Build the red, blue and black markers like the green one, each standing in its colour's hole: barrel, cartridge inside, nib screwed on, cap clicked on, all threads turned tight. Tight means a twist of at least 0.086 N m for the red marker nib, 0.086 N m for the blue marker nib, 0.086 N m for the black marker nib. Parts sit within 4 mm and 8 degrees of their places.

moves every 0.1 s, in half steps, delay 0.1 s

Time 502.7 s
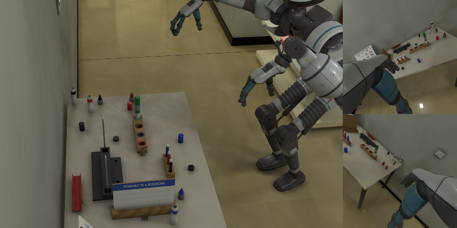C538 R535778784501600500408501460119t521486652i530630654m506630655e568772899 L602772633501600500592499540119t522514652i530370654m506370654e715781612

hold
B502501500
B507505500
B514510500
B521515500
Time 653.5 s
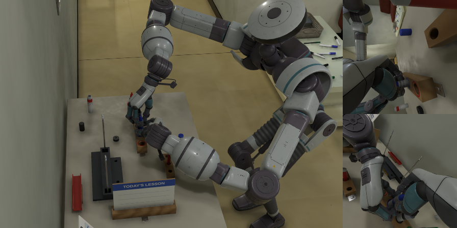C538 R480814641501600499411501454015t520539653i534574655m509575654e498746767 L482826639432553550441500419016t520461653i534424654m510425655e600820551

R498502499504602502500
R498502499504602500500
R499502497504604500500e502456381 Lt505477492
R500502500504604500500t509524492m499488495e518422379
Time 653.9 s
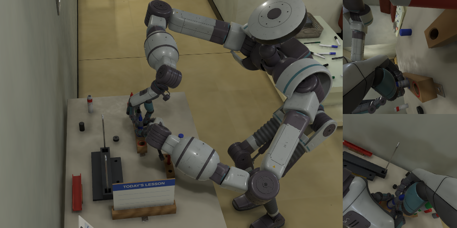C538 R480814640501600498407502536014t516539652i534573654m509576654e497740745 L482826639432553551441500420016t519461653i534425654m510425655e600820551

R500502500504578500500e520434408
R500502500504536500500
Rt512524492m500486494
R498502505502502501500
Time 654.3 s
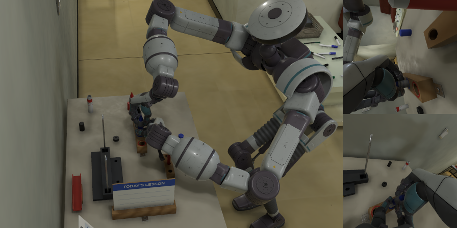C538 R480814640500600499425501566014t515540652i534572654m508576654e499732733 L482826639432553551440500420016t519461653i534425654m510425655e600820551

Rt513524492 Lt507476492
Rt513523493i497490497m499487495 Lt507477493i498513496
R500500500t506511498i498495499m499493498 Lt503489497i499506498m499505498
Rt499500500i500500499m499500500 L500500496t499500500i499500500m500501500
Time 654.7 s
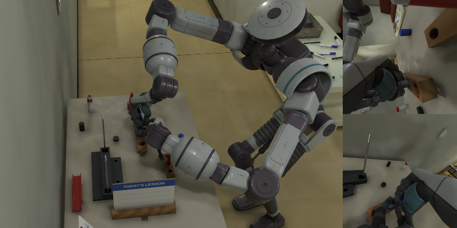C538 R480813640500600500425500566014t516539652i535572654m510577654e499732733 L482826639432553551440500420016t519462653i534425654m510424655e600820551

R499500502i500500499m500500499 Lt500501500i500499500m500499500
Rt500500499i500501500m500501500
Rt501500499i500501500 Lt501501500i500500499m500500499
Rt501499500i500502500m500501500 L499500497t500502499i500499499m500500499
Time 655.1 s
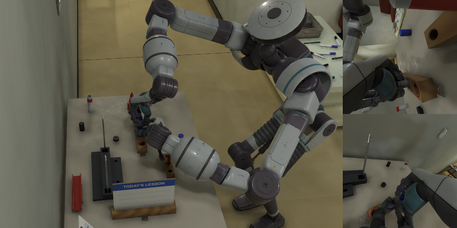C538 R480813640500600500425500566018t515538652i535574654m509579655e499732733 L482826639432553551441500420021t519463653i534423654m510421655e600820551

R500498500t502495500i500506500m500505499 L501500498t500505500i500495500m500496499
R500496500t504490501i499513500m500510499 L504498495t501506500i500491500m500492499
R500482500t505491501i499513500m500508500 L514492489t502505500m499492499
R500464500t504496501i499507500m500504500 L526486481t502499500i500498500m499500500e522488479
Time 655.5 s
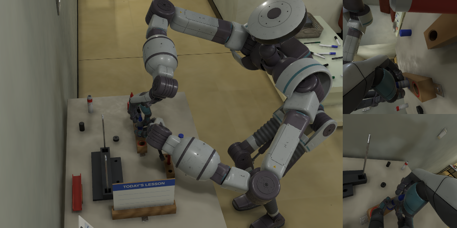C538 R480812640500600500425500566036t519529653i534585654m509587654e500731733 L483825637431553550441500419034t520469653i534415654m510414654e601820550

R503446499 L529480478t502495500i500503500m499504500
R503434499e513464506 L524474480502496496500i500503500
R490440507500494500500t501501500 L515478485503488493500i500503500m500504500
R476460520500486500500t501502500i500501500 L511484490506478487500i500503500m500503500
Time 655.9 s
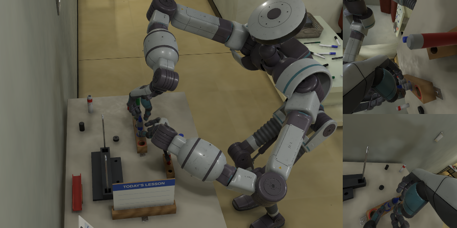C538 R480800640500600500425500566038t521529653i534587654m509587654e502725736 L488821633431554549443502418027t521464653i534417654m509418654e607816545

R458486536500476500500t501503500i500498500m500497500 L508492491507472484500t500499500
R444502548500468500500t501504499i499500500m500499500 L509492489508470482500t500501500i500498500m500499500
R437512553500464500500t501511498i499496500m500496499 L512492488510470482500t500494499i499501500m500502499
R437514555500462500500t500501500i500499500m500499500 L515490487510470482500t500499500i500500501m500501500e535478476
